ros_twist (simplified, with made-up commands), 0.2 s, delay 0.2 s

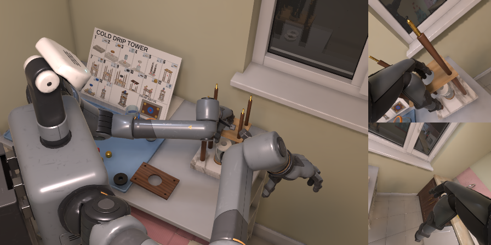R 542 -224 1338, 0 0 -100, 100 0 0, 96, tips 17 -13 122, 29 106 123, 6 107 125, -18 107 121. L 637 254 1016, 3 0 -100, -78 -63 -3, 74, tips 17 -1 124, 28 -92 124, 6 -92 125, -13 -40 67. Base. Camera -14 -780 2315, 30 62 -72, 91 -40 3

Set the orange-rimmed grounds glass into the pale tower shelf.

right_twist: {linear: {x: 0.000, y: 0.000, z: 0.000}, angular: {x: 0.00, y: 0.00, z: 0.00}}
right_gripper: {position: 0.096}
right_thumb: {thumb_x: 0.000, thumb_y: 0.000, thumb_z: 0.000}
right_index: {index_x: 0.000, index_y: 0.000, index_z: 0.000}
right_middle: {middle_x: 0.000, middle_y: 0.000, middle_z: 0.000}
right_ring: {ring_x: 0.000, ring_y: 0.000, ring_z: 0.000}
left_twist: {linear: {x: -0.092, y: -0.068, z: 0.068}, angular: {x: 0.00, y: 0.00, z: 0.00}}
left_gripper: {position: 0.074}
left_thumb: {thumb_x: 0.000, thumb_y: 0.000, thumb_z: 0.000}
left_index: {index_x: 0.000, index_y: 0.000, index_z: 0.000}
left_middle: {middle_x: 0.000, middle_y: 0.000, middle_z: 0.000}
left_ring: {ring_x: 0.000, ring_y: 0.000, ring_z: 0.000}
cmd_vel: {linear: {x: 0.000, y: 0.000}, angular: {z: 0.00}}
